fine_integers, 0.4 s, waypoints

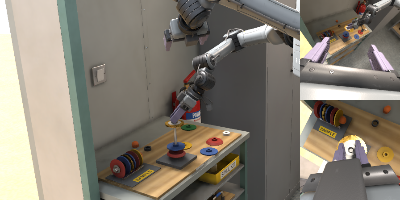R 512 -325 212, 64 -10 -76, -16 -99 0, 27. L 537 119 613, -3 -84 -54, -100 -2 9, 94. Base. Camera 773 1343 835, -9 -95 -30, -99 12 -7
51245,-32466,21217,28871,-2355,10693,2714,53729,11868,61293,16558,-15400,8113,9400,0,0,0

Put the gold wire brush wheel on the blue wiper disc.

51221,-32468,16447,28879,-2341,10698,40,53732,11843,61283,16556,-15401,8115,9400,-1,-1,0
